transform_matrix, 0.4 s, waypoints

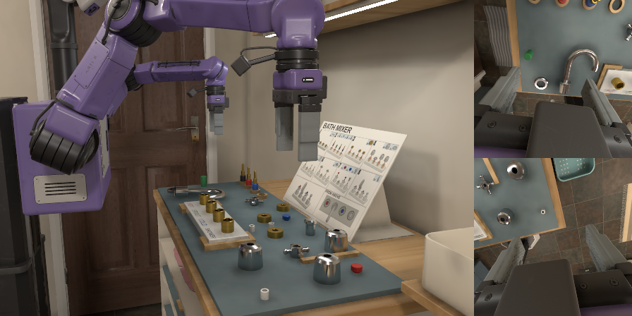R 466 -505 291, 0 0 -100, 0 -100 0, 94. L 483 333 233, 0 0 -100, -1 -100 0, 94. Base. Camera 226 -1140 395, 22 96 -17, 98 -22 -1
right matrix: 1.000 0.000 0.000 0.466 0.000 -1.000 0.000 -0.505 0.000 0.000 -1.000 0.291; gripper: 0.094
left matrix: 1.000 -0.012 0.002 0.483 -0.012 -1.000 0.001 0.333 0.002 -0.001 -1.000 0.233; gripper: 0.094
base: 0.000 0.000 0.000

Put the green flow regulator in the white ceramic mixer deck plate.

right matrix: 1.000 0.000 0.000 0.466 0.000 -1.000 0.000 -0.504 0.000 0.000 -1.000 0.291
left matrix: 0.986 -0.167 -0.004 0.448 -0.167 -0.986 -0.002 0.403 -0.004 0.002 -1.000 0.079; gripper: 0.042
